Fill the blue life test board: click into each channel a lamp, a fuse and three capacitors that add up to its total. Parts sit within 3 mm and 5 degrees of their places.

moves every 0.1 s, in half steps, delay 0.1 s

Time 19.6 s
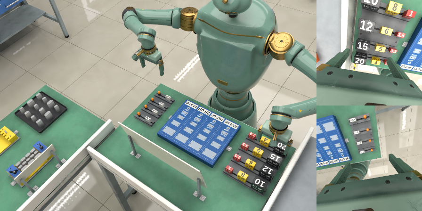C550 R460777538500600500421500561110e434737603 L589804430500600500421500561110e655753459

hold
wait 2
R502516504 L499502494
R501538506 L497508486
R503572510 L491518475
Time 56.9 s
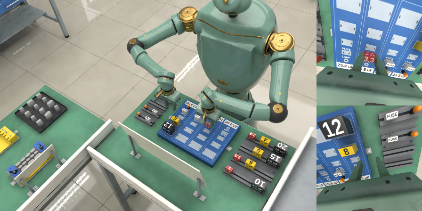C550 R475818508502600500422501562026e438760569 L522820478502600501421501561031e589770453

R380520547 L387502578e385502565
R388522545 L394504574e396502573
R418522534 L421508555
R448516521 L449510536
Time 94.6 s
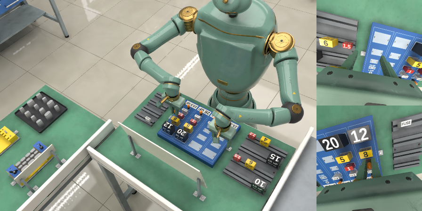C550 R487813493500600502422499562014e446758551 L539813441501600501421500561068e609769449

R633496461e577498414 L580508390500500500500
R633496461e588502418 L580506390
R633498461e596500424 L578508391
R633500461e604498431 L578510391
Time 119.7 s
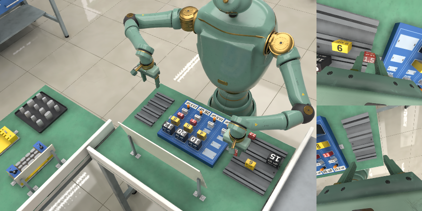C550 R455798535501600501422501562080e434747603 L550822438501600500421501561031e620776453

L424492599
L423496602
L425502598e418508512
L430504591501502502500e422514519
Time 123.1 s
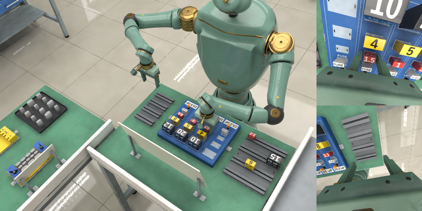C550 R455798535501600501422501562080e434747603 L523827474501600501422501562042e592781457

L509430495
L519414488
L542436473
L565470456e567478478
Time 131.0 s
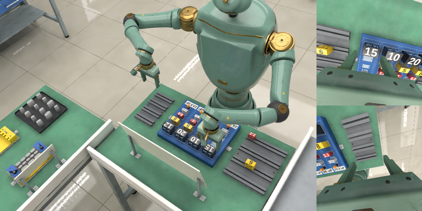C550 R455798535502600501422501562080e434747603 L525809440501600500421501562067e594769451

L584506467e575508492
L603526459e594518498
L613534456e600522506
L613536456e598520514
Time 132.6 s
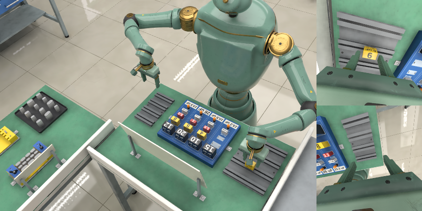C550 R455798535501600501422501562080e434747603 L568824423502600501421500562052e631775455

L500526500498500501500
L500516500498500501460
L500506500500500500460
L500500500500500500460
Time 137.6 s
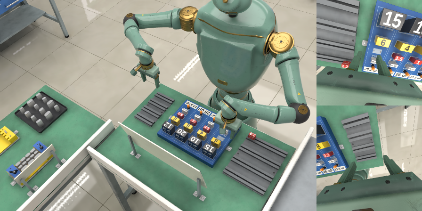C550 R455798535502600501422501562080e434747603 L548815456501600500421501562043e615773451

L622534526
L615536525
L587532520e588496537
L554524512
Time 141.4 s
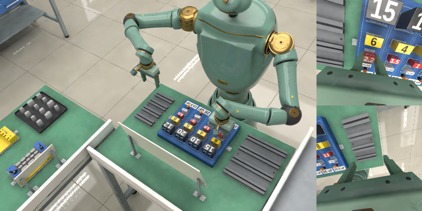C550 R455798535501600501422501562080e434747603 L539822461502600501421500561031e609779453

L500510500
L501510502
L501510502
L500510500
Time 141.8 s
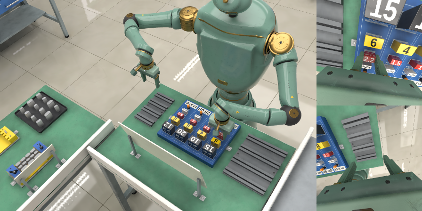C550 R455798535501600501422501562080e434747603 L539824461502600501421500562031e609780454

L500512500
L500514500
L500516500
L500518500e503520510
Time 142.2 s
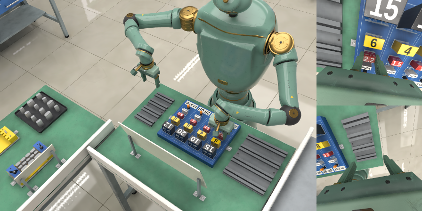C550 R455798535501600500422501562080e434747603 L539826462502600501421500562031e609781455

L500522500
L500516500
hold
hold
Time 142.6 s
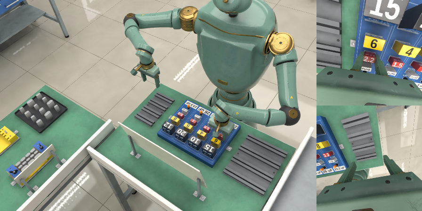C550 R455798535501600500422501562080e434747603 L539827462502600501421501562031e609783455

L500508500
L500502500500500500511
hold
hold
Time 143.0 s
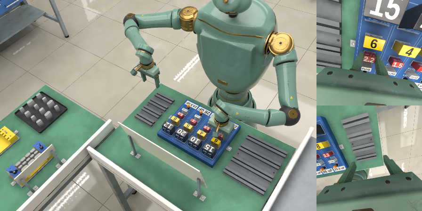C550 R455798535502600501422501563080e434747603 L539827461502600501421501562042e609782455

L501498502
L501494502
L500480500
L502462499
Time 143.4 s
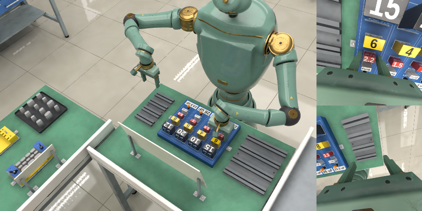C550 R455798535501600501422501562080e434747603 L539826462502600501421501562042e609782455

L512430493
L527408488500500500538
L555410471e550436476
L580424455e577446487
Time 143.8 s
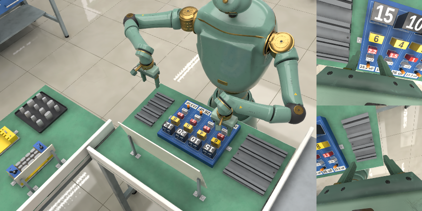C550 R455798535502600501422501562080e434747603 L542811459501600501421500562066e611772450

L593440449e590454495
L591450450e588460503
L570464461
L547478473
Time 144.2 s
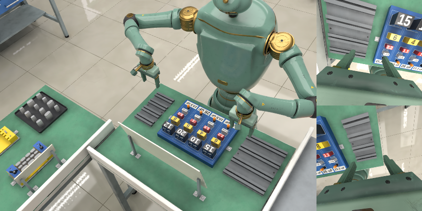C550 R455798535502600501422501562080e434747603 L560799449501600501421500561080e628763449

L525492487
hold
hold
hold
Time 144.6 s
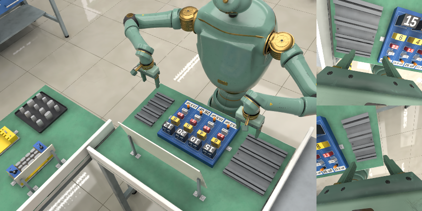C550 R455798535502600501422501563080e434747603 L565797447501600502421500562080e634760450

hold
hold
hold
hold
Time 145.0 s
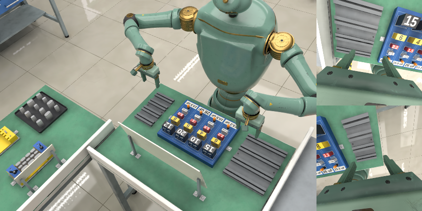C550 R455798535501600501422501562080e434747603 L565797447501600502421500561080e634760450

hold
hold
hold
hold
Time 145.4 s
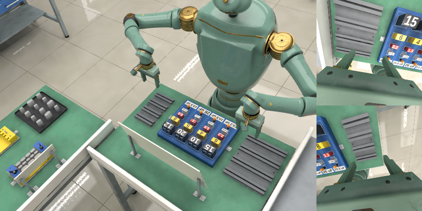C550 R455798535501600501422501562080e434747603 L565797447501600502421500561080e634760450

done
